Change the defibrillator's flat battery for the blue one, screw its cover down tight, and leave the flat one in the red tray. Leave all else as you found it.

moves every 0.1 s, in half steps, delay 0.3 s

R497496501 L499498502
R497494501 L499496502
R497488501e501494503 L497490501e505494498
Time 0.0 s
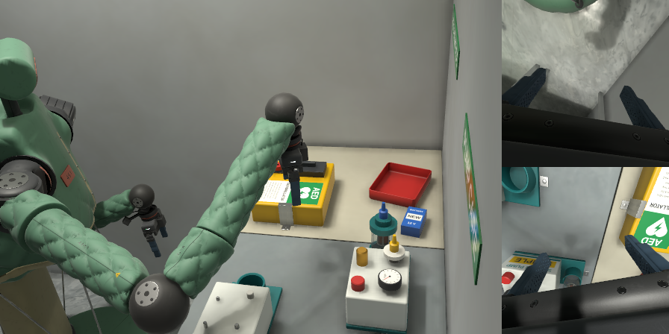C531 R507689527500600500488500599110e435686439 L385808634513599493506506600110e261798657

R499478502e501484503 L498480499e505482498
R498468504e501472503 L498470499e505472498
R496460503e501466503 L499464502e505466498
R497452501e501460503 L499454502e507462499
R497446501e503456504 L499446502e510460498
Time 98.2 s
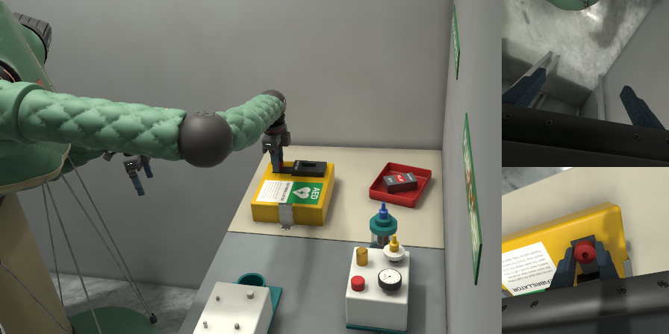C531 R499721608500600500552500585029e462628494 L385741634513599493506506600110e261730657

R499498502500616500500
R499498502500616500500
R499498502500614500500
R499498502500616500500
R499498502500616500500
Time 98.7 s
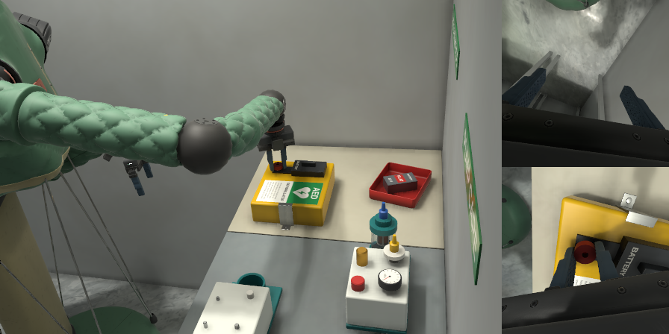C531 R499721608500600500600500499029e461632493 L385741634513599493506506600110e261730657

R499498502502616501500
R501498503502616501500e496520503
R501498503502616501500
R501498503502616501500
R501498503500614500500
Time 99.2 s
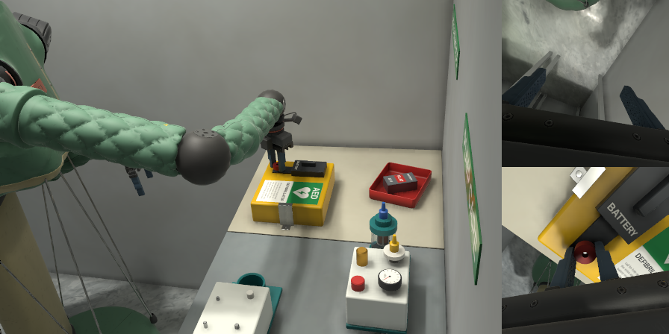C531 R499721608500600500550500413029e460637492 L385741634513599493506506600110e261730657

R502498501501616498500
R502498501501616498500
R502498501501616498500e493526501
R500498500501616498500
R500498500501614498500
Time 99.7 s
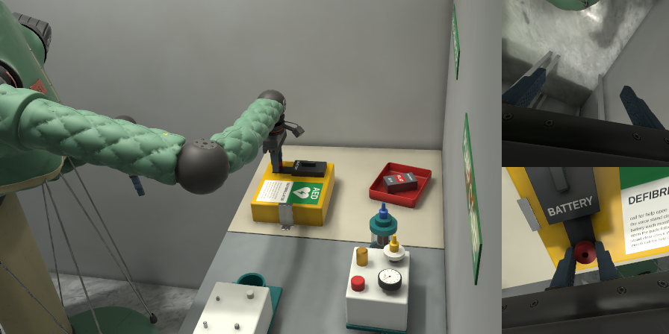C531 R499721608500600500452500413029e458643491 L385741634513599493506506600110e261730657

R500498500501608498500
R500498500501570498500
hold
hold
hold
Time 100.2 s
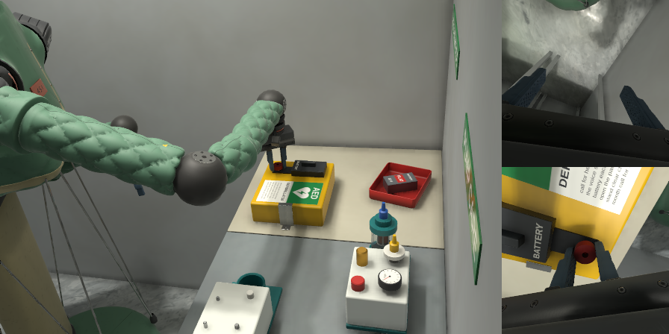C531 R499721608500600500401500485029e456650491 L385741634513599493506506600110e261730657

R500498500500494500510
R500498500500482500509e505490504
R498498499501446498500
R498496499501408498500
R498496499501388498500
R497496501500384500500
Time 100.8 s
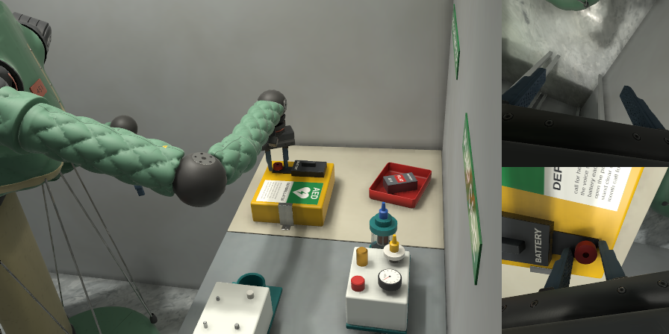C531 R499721608499600500402499478038e457648491 L385741634513599493506506600110e261730657

R497498501500386500500
R499496502500384500500e511470510
R498498499500384500500
R497496501500382500500
R498496499500384500500
